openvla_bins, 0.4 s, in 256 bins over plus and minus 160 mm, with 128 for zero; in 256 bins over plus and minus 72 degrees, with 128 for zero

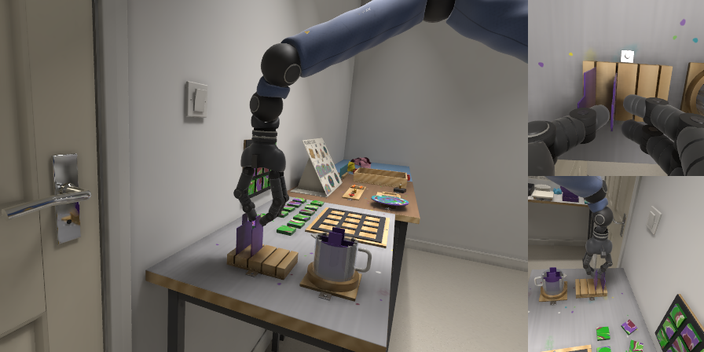R -11 95 767, -6 98 18, 91 13 -38, 14, tips 0 -19 176, 15 17 178, -15 17 178. Camera 359, 6 -98 -18

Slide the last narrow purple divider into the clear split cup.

128 128 128 128 128 128 2 128 132 128 128 124 128 128 123 128
